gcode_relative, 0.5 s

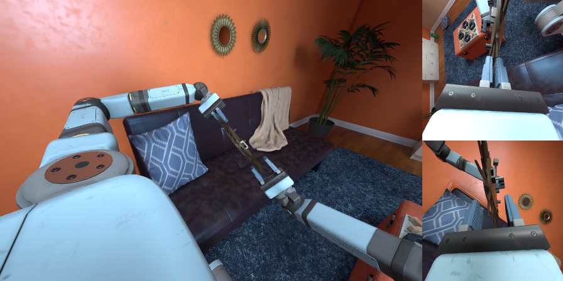R 468 287 781, -30 71 64, 70 -29 65, 45. L 448 480 887, 10 -86 -50, -69 30 -66, 6. Camera 118 75 1107, 48 71 -52, 83 -56 0

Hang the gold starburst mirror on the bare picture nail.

T1 G91 G1 X10.7 Y-50.1 Z-35.8
T2 G91 G1 X5.1 Y11.0 Z19.1 A-4.7 B-0.5 C4.0 S0.4
